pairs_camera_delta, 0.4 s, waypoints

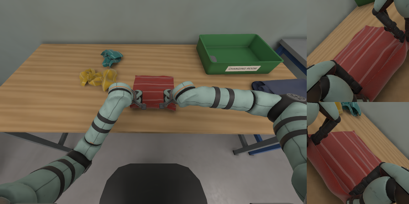R 62 7 582, -9 61 79, -19 -79 58, 0, tips 12 30 106, 15 41 105, 7 40 107. L -65 10 587, 9 60 79, -20 79 -58, 0, tips 12 -29 105, 14 -42 105, 2 -40 106. Base. Head 0 48. Camera 535, 0 -55 -84

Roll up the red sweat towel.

R: position x=-1 y=-13 z=+7 rotation rx=-14.8 ry=-0.3 rz=-0.9 thumb thumb_x=+3 thumb_y=+24 thumb_z=-9 index index_x=+1 index_y=-13 index_z=-5 middle middle_x=-2 middle_y=-8 middle_z=-4 | L: position x=+0 y=-10 z=+6 rotation rx=-14.8 ry=+0.4 rz=+0.8 thumb thumb_x=+3 thumb_y=-21 thumb_z=-8 index index_x=+2 index_y=+11 index_z=-4 middle middle_x=+2 middle_y=+7 middle_z=-4 | head pan=-0.1 tilt=+0.0
